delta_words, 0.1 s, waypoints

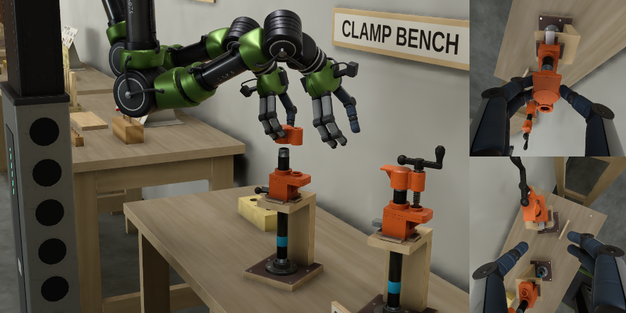R 220 321 1387, 41 91 -11, -56 15 -82, 61, tips 0 -40 146, 12 38 147, -12 38 147. L 115 374 1625, 25 94 -23, 60 4 80, 31, tips 0 24 144, 12 -25 146, -12 -24 146. Base. Camera 736, 0 26 97, 100 0 0

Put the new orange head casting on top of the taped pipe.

R away 1 tipaway 0 open 1t500500500i500500500m500500500 L right 1 down 1 near 3 cw 1 close 14t500471486i500526491m500525491 B500500500
